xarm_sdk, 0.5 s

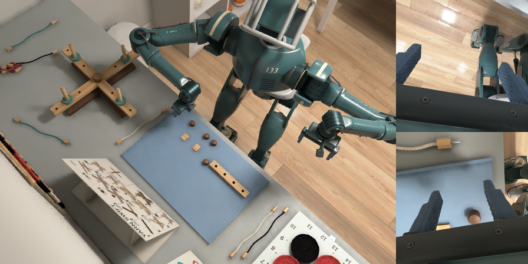R 333 -211 874, -1 -26 -97, -99 10 -1, 60. L 248 343 1030, -1 0 -100, 0 -100 0, 110. Base. Camera 1018 303 2370, -38 -23 -89, -57 82 3
right.set_servo_cartesian([333.2, -211.1, 874.5, -179.1, -15.0, -96.1])
right.set_gripper_position(462)
left.set_servo_cartesian([248.2, 342.6, 1029.9, 179.8, 0.6, 0.0])
left.set_gripper_position(850)
base.move(0.0, 0.0, 0.0)

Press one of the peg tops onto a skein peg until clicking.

right.set_servo_cartesian([331.6, -135.1, 862.3, -179.5, -20.8, -80.5])
left.set_servo_cartesian([248.2, 342.7, 1029.8, 179.8, 0.6, 0.0])
